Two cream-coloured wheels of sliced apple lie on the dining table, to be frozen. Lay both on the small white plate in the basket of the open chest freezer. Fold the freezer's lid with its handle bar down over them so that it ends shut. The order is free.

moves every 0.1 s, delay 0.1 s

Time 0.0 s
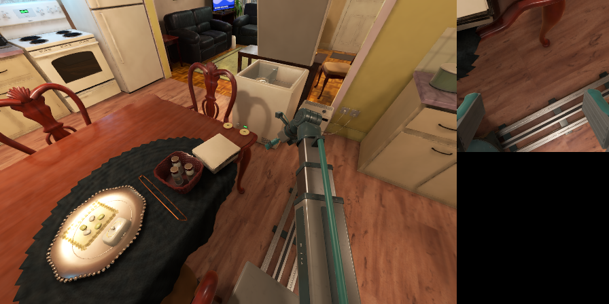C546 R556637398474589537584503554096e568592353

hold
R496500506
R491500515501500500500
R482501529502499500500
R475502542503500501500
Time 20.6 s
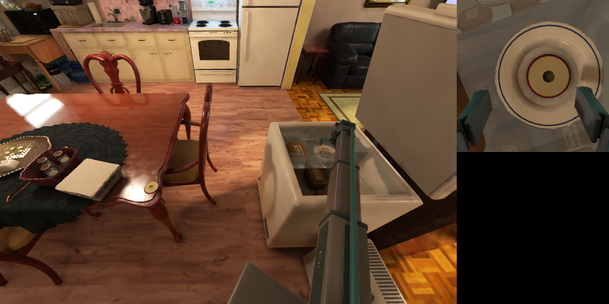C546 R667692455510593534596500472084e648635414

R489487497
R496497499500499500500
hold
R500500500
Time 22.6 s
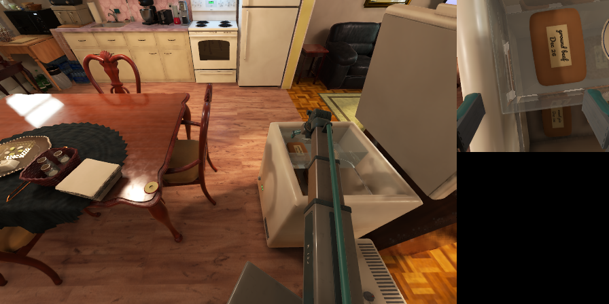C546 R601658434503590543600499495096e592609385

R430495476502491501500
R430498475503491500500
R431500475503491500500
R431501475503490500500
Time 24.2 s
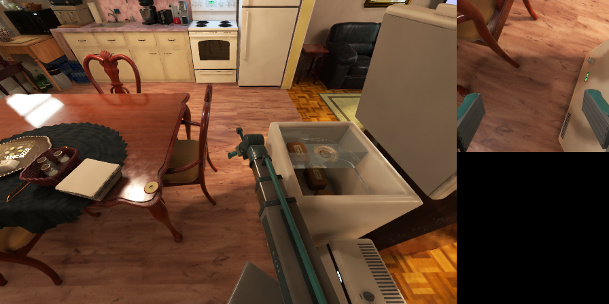C546 R507660400477584549591500542096e525614348

R430501476502487502500
R429500476502488501500
R429500475502488501500
R430499475502487502500
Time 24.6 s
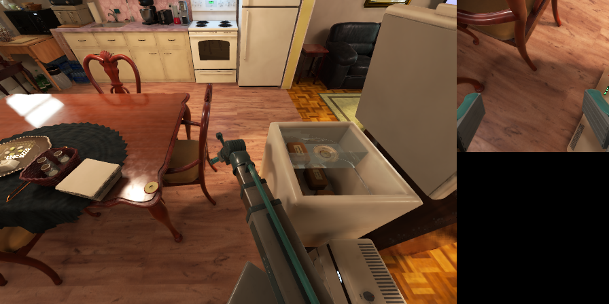C546 R487660393470583548585500553096e514614343

R430499475502487502500
R430498476502487502500
R429498476501488502500
R429498476501488502500
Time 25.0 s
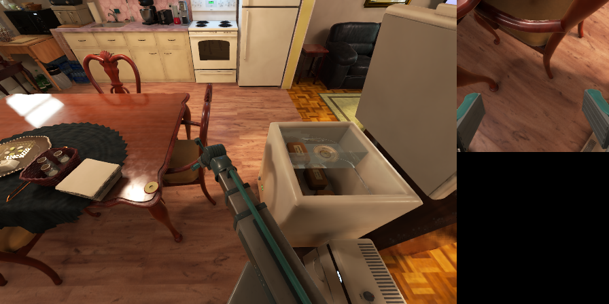C546 R460659384462581544575499566096e494615336

R429498476501488502500
R430499476501488502500
R430501476501489502500
R430503477501489502500
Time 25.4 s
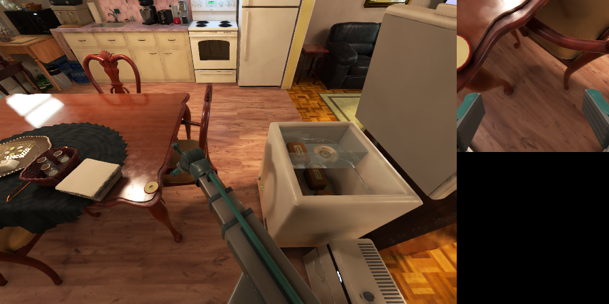C546 R437659376455580540566500575096e477615333

R429505478501489502500
R431508480501490502500
R435512482501491502500
R445516486500492502500
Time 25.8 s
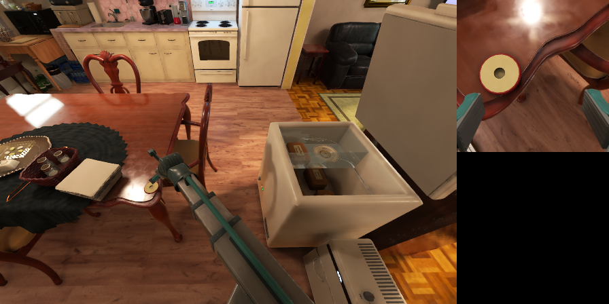C546 R414662369449578535557500582096e460618330

R458519491500494501500
R473517496
R486511498
hold
